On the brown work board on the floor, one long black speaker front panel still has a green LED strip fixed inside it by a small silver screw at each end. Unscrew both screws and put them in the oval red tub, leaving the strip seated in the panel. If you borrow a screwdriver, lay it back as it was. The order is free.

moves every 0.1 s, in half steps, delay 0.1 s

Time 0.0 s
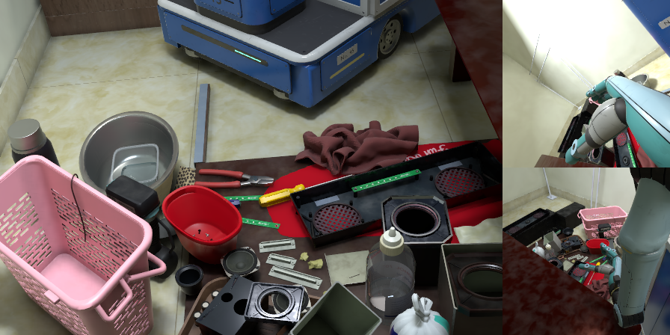C541 R568624564502507400400496498114t518487647i525624648m505625649r485625645l467623622e591518623

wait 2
Ri501500500r500488501l500497501
Ri502500500m502500500r500451492l502474508
Ri503500500r502430465l507437495
Rm502500500r503440437l509428462
Rr503472444l505454445
Rm501500500l502487455
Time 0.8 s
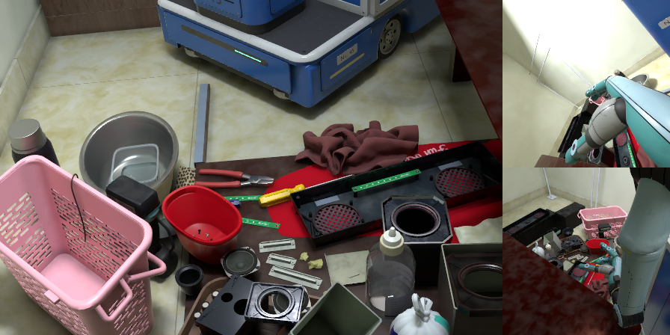C541 R568624564502507400400497498114t518487647i528624648m507625649r487553610l473560617e591518623

Rl500502483
Ri500499500r500500498l501500494
R495502472507496506500t500503501i500494501m500496500r500500499l501500497
R486506430518488512500t500507501i500491501m500493500
R477512395527482519500t500510501i500489500m500490500
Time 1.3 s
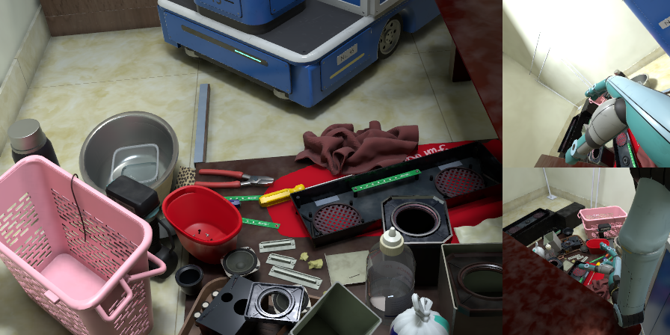C541 R568624563502508400400496497114t518488647i528622649m508624649r488548579l475546572e591517622

R470518382531480522500t500511500i500489500m500489500
R466522384532478524500t500511500i500490500m500489500
R463526387532478525500t500511500i500490500m500489500
R460530395532478525500t500511500i500489500m500489500
R458534400532476525500t500511500i500489500m500489500
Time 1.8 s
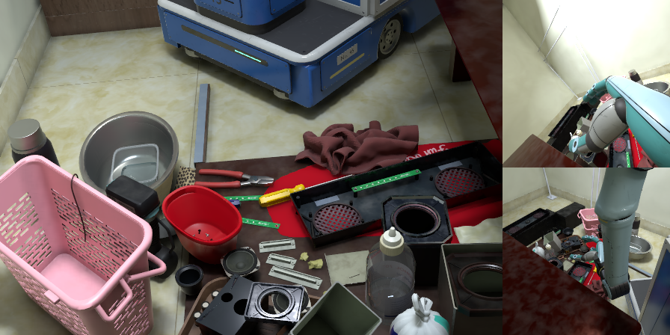C541 R563629538513530406404482481084t518504648i528604649m507607649r488548579l475547571e583513600

R454540406530476524500t500510500i500489500m500489500
R451544410530474524500t500510500i500489500m500489500
R448548418530474524500t500510500i500489500m500489500
R446550423528474525500t500509500i500495500m500489500
R444554428528472525500t500510500i500495500m500495500
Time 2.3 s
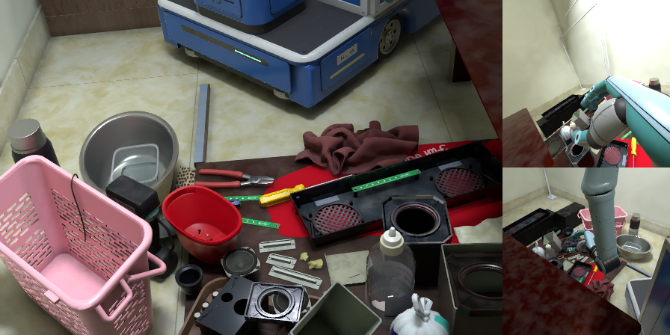C541 R552641516522556420415471456047t518522648i528585649m507588649r488548579l475547571e565513573

R442558433526472526500t500503500m500495500
R438562441526470526500t500504500
R436566447526470526500t500502499i500498499
R435568454525470524500t500507499i500496499m500496499r500500498l500500498
R435570460523470525500t500501500i500499500m500499500r500500499l500499500
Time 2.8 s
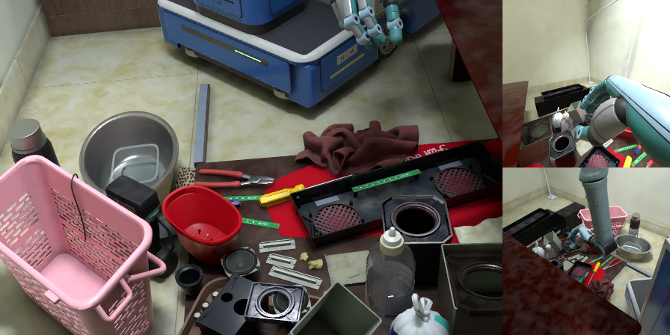C541 R541653504524573436431466436035t518529648i528582649m507582649r488548579l475547571e550516557

R436572466523468523500i500501500m500501500r500500501l500499500
R433576474523466523500r500500501l500500501
R431578479523466523500
R430580484521466524500
R431582490520464522500e394548445
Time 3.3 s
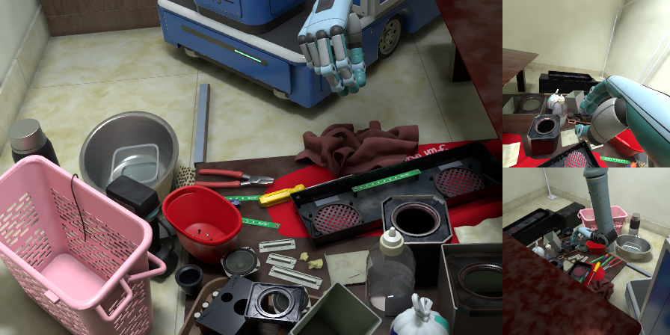C541 R525672497522588457458469415034t518530648i528581649m507582649r488548579l474546571e524526539

R431584496517464521500
R430586503517464521500
R431588507516462522500
R430592514515462520500
R432594518515460520500
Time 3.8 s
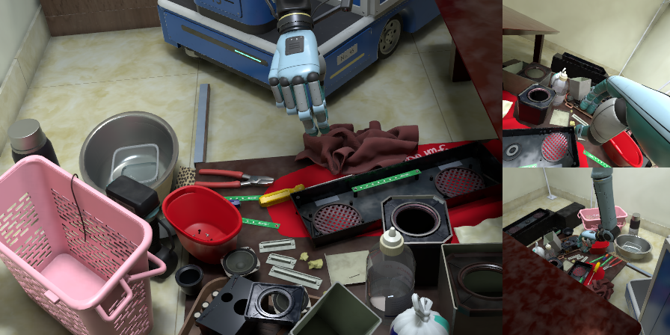C541 R512689497516595473485476404034t518530648i528581649m507582649r488548579l474546571e506535531

R433596526514460518500
R434594530512460519500
R436596533510460518500
R439598536510460518500
R452580531507468512500
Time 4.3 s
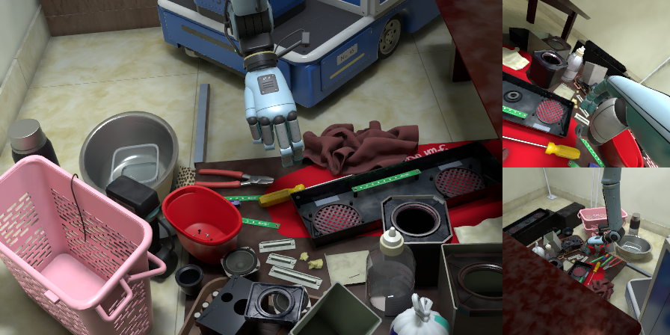C541 R497710503507599486517485403034t518530648i528581649m507582649r488548579l474546571e484550528

R474546520
R490516506501492502500
R497502503
hold
hold
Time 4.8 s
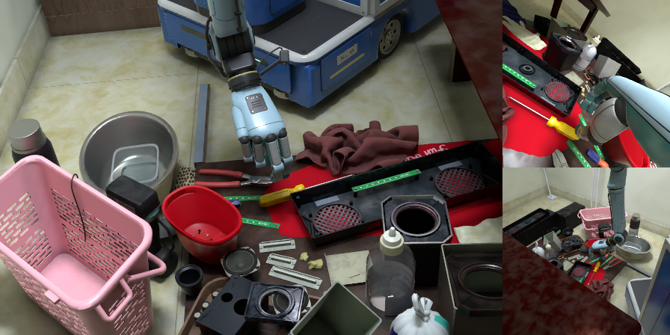C541 R491721507504599490532489406034t518530648i528581649m507582649r488548579l474546571e474559529

hold
R494534500500502500500
R487566499
R487586501
R494580500500502500500
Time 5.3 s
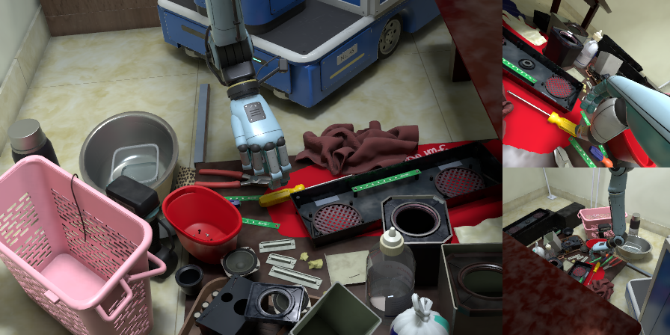C541 R489728507503599490531490406034t518530648i528581649m507582649r488548579l474546571e473564530

R498564501
R500548500
R500532500
R500522500
R500512500
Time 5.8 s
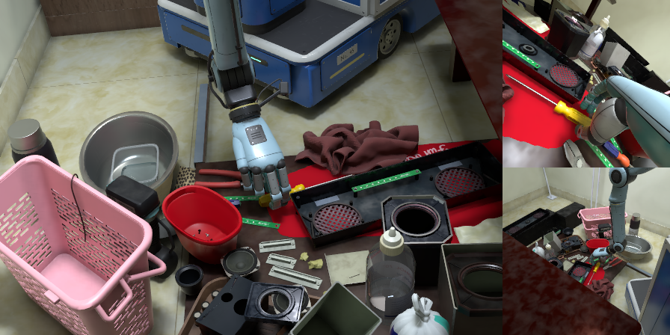C541 R489740507503599490531490405034t518530648i528581649m507582649r488548579l474546571e473577533

R500508500
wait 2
R500500500
Rt500504500i500498501m500497500
Rt500506500i500497501m500495500
Ri500496500m500495500
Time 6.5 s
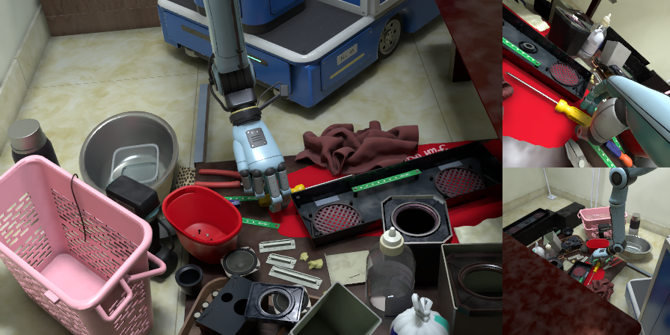C541 R489741507503599490531490405033t518530648i528581649m507581649r488548579l474546571e473579534

Rt500505500i500494500m500495500
Rt500505500i500494500m500495500
Rt500499500i500495500m500499500
Rt500507498i500496499m500496499
Rt501521494i499490497m500490496r500500497l501500497
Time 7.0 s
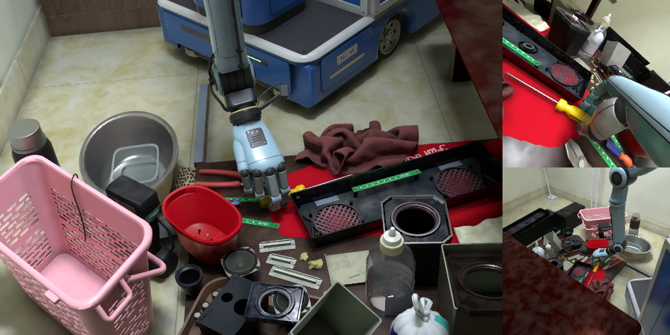C541 R489741507503599490531490405023t518535649i528575650m507576650r488548579l474546571e473579534

Rt503532489i498485495m499485494r500500496
Rt504534487i497484494m499484493l501501497
Ri497484494r500500497l501501497
Rr500500497l501501497
Rr500500497
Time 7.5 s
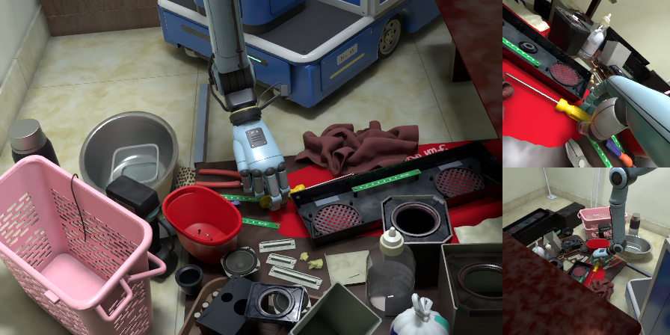C541 R489741507503599490531490405019t518538648i528574650m507575649r488548575l475547567e473579534

Rr500501497l500500497
Rr500501497
hold
Rr500501497l500501498
hold
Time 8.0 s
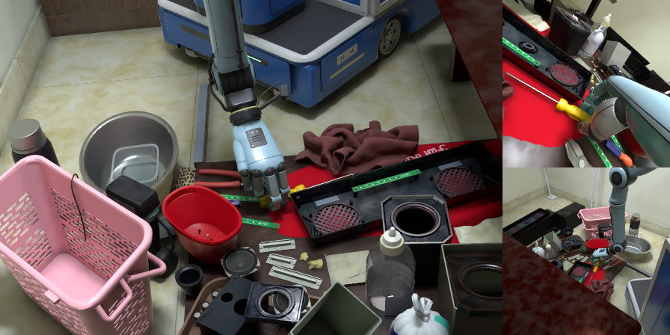C541 R489741507503599490531490405018t518538648i528574650m508575649r488549569l475548563e473579534

R500492500
R500480500m499483493r499501498l500501499
R499458498
R498436496
R501416491497498508500r500502499
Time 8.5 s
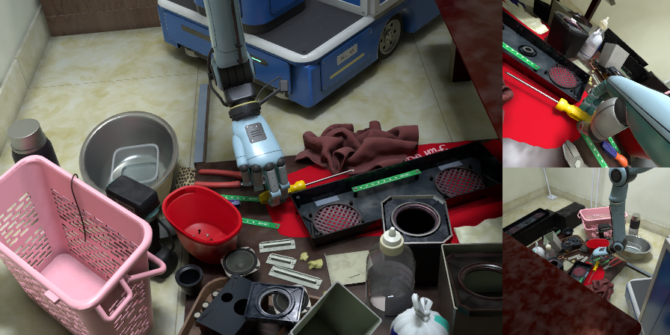C541 R489737507503599490531490405018t518538648i528574650m507575650r488550567l474549561e473576533

R505404485490496517500e531412476
R512406482484492529500
R517414480480490535500
R523426482480490539500
R526434485480490539500
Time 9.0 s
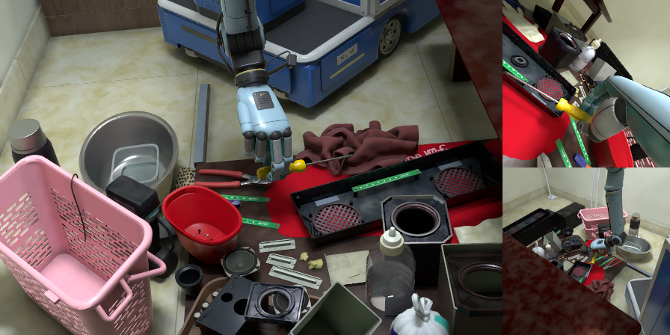C541 R490717503488597480537485408018t518538648i528574650m507575650r488551566l474549561e480558529

R529440486479490537500
R534440488477490538500
R537442491477490538500
R539444494477490538500
R541448494479490537500
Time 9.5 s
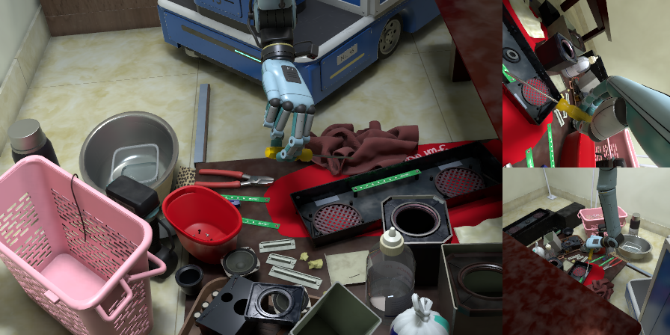C541 R496703500464585462548482414018t518538648i528574650m507575650r488551566l474549561e499550531

R545450498478490540500
R548452501478490540500
R549456503477490538500
R549460503479490537500
R552464506477490538500
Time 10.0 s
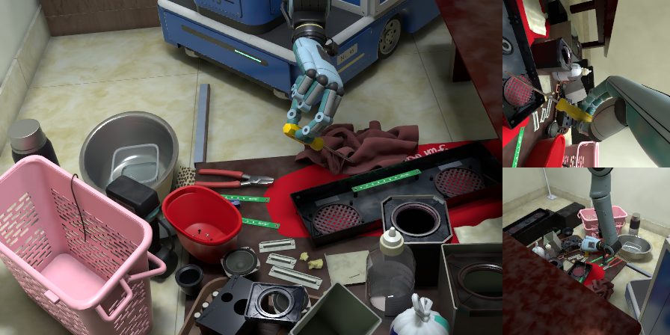C541 R506691499445562444561484422018t518538648i528574650m507575650r488551566l474549561e523549538

R555468507477490538500
R555474512477490538500
R556482514479490537500
R558494519477490538500
R559506521477490538500
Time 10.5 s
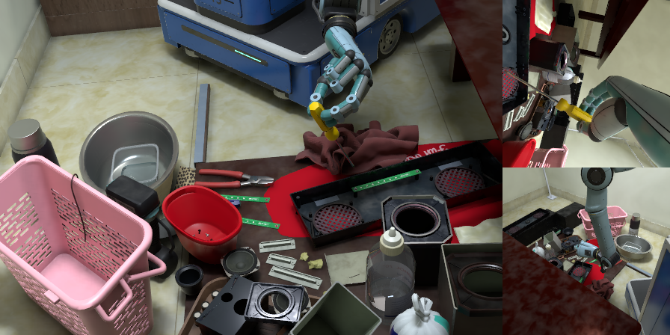C541 R516684500436537432569489429018t518538648i528574650m507575650r488551566l474549561e537554545

R557522526477490538500
R558534530479490537500
R558546534477490538500
R548542532481492532500
R528528521488494518500
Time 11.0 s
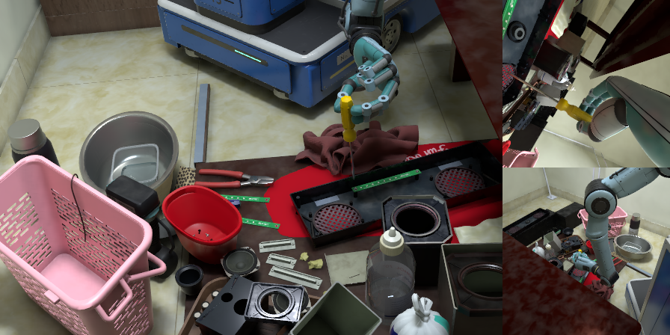C541 R529689506435506424576498435018t518538648i528574650m507575650r488551566l474549561e550571558

hold
hold
hold
hold
hold
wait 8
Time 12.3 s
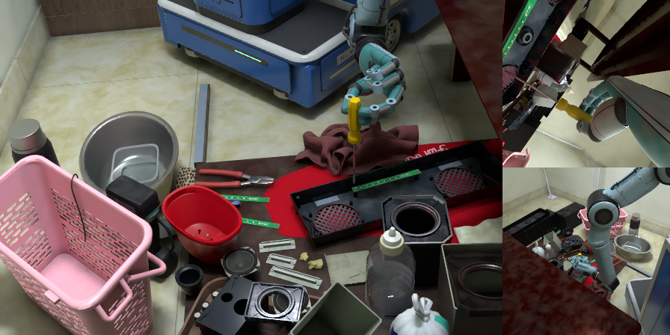C541 R531691508437500423577500437018t518538648i528574650m507575650r488551566l474549561e552579562

hold
Rm499482492
hold
hold
hold
Rt503531489
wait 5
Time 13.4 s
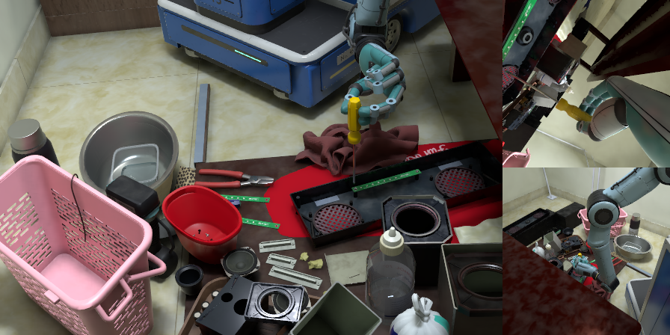C541 R531691508437500423577500437018t518538648i528574650m507575650r488551566l474549561e552579562

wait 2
R502506504498500501500
R506514508496500500500
R506516508
R502512506
hold
R500502500
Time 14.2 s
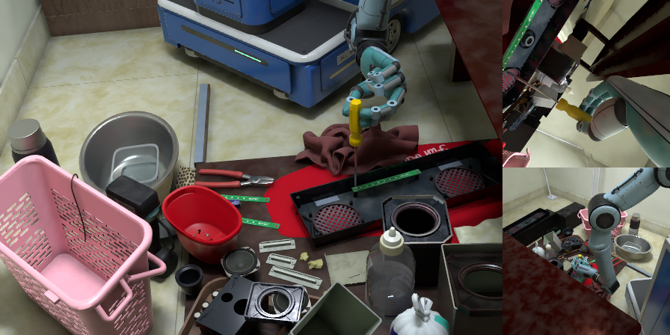C541 R532693509436499423577498436018t518538648i528574650m507575650r488551566l474549561e553582564

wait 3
R500500500
R500502500
hold
R500502500
R500502500
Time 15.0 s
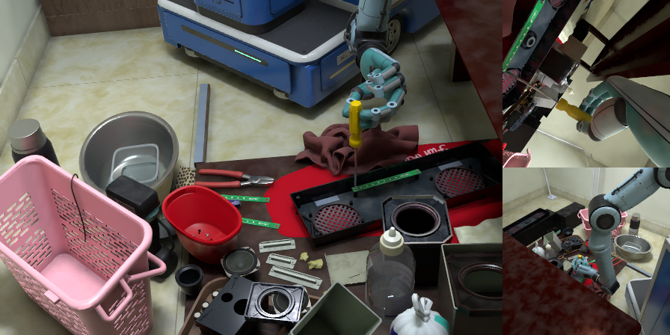C541 R532694509437499423577498437018t518538648i528574650m507575650r488551566l474549561e552583564

hold
R500502500
R500502500
R500504500
hold
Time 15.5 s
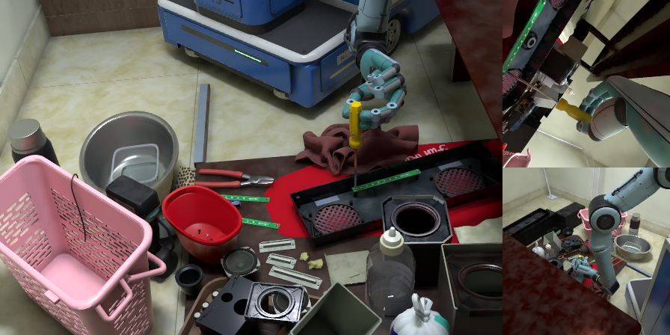C541 R532694509437499423577498437018t518538648i528574650m507575650r488551566l474549561e552583564

hold
R500502500
hold
R500500500
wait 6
R499502503
R497504503500498500500
R493504505500484500500
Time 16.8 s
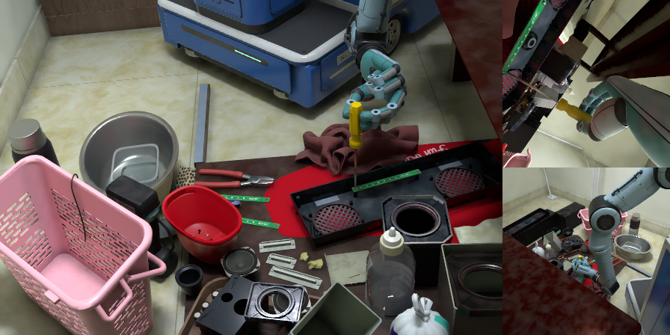C541 R532695509437499423577498437018t518538648i528574650m507575650r488551566l474549561e552583564

R492504506500468500500
R488504507500456500500
R487504505500452500500
R485504506500450500500
R487504505500450500500
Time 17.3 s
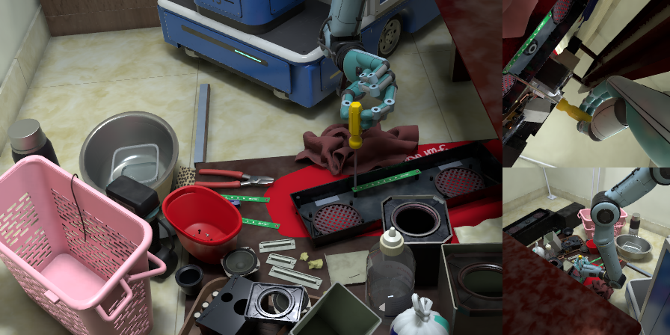C541 R531695509461498408592498461018t517538648i528574649m507575650r488551566l474549561e537586555

R484504504500450500500
R484504504500450500500
R484504503502450499500
R486504502502450499500
R485502500500450500500
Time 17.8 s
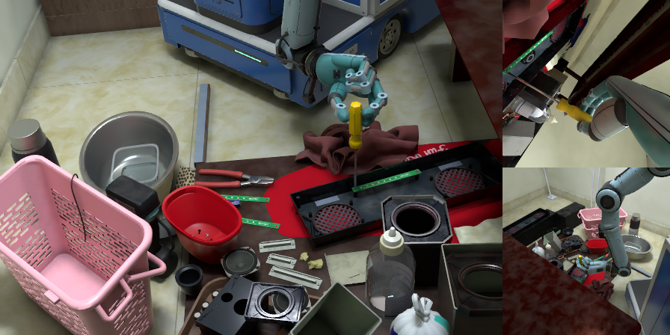C541 R531695509493498400600498493018t517538648i528574649m507575650r488551566l474549561e515587546

R487502499500448500500
R487502499500448500500
R486502497501448502500
R485502495501450502500t505531487m500482491
R487502495501450502500
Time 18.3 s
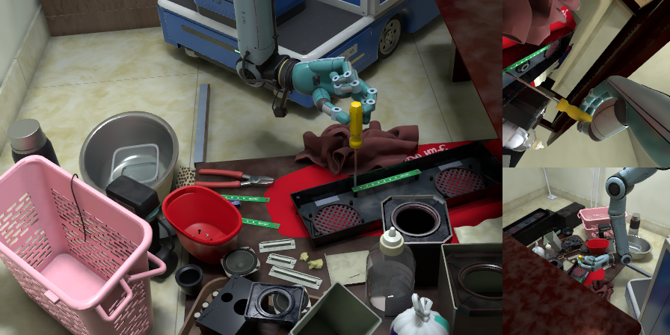C541 R530695509529498404596498529018t517538648i528574649m507575650r488551566l474549561e487585539

R488502492500450500500
R488504492500450500500
R488504492501450502500
R488504492501450502500
R490504491501450502500
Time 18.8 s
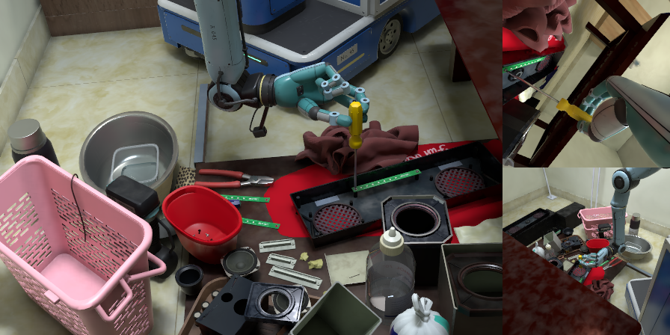C541 R529695508561498421579498561017t517540647i528575650m509575650r488551566l474549561e471584537

R492504490501450502500t505529489
R492502490501450502500
R494502490501450502500
R494504490501450502500
R495502489501450502500
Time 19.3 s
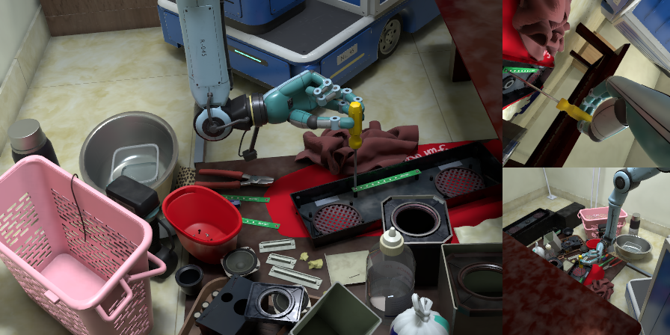C541 R528695508585498448552498585017t517540647i528575650m509575650r488551566l474549561e466586536

R495504489501450502500
R497504488501452502500
R499504492501466502500
hold
hold
